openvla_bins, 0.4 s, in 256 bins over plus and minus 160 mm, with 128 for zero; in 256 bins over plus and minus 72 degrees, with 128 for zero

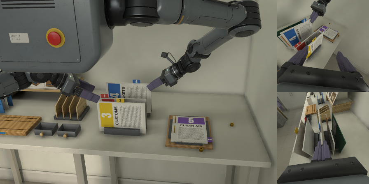R 56 -25 1266, -79 48 37, 18 -40 90, 4. L -173 5 1075, 80 38 46, 32 38 -87, 94. Base. Camera 673, -4 -91 -41

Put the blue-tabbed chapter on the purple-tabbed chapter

143 65 96 123 132 138 1 128 128 128 128 128 128 255 128 128 128
